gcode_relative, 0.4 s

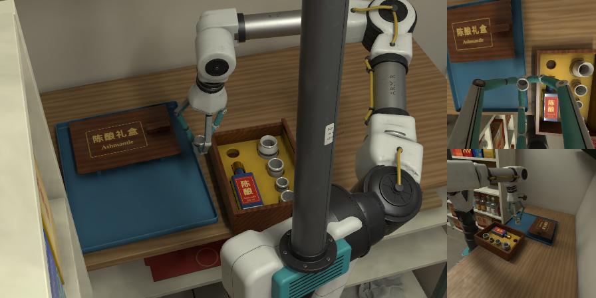R 512 -85 132, 18 5 -98, -74 -66 -17, 24, tips 0 -16 199, 17 10 199, -17 10 199. Base. Camera -424 403 1223, 59 -35 -73, -51 -86 0

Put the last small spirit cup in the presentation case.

G91 G1 X7.4 Y-75.8 Z-22.4 A-0.6 B0.7 C-10.1 S9.5
M100 (middle) 1.4 1.1 -0.7
